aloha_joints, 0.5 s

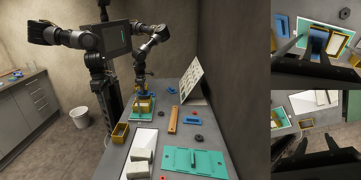R joints 114 52 -124 99 -73 12 -77, 508 -431 1118, 0 0 -100, 52 -85 0, 60. L joints 87 -8 -119 103 -63 -9 51, 372 -14 944, 0 0 -100, 52 -85 0, 25. Torso joints 887. Base. Camera 1117 -777 1486, -66 61 -44, 72 68 -13
[1.520, -0.139, -2.074, 1.799, -1.097, -0.156, 0.890, 0.23, 1.997, 0.910, -2.166, 1.736, -1.282, 0.210, -1.341, 0.54, 0.887, 0.000, 0.000, 0.000]

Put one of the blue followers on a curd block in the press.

[1.445, -0.149, -2.120, 1.723, -1.063, -0.199, 0.830, 0.15, 1.997, 0.911, -2.166, 1.737, -1.282, 0.210, -1.340, 0.54, 0.887, 0.000, 0.000, 0.000]
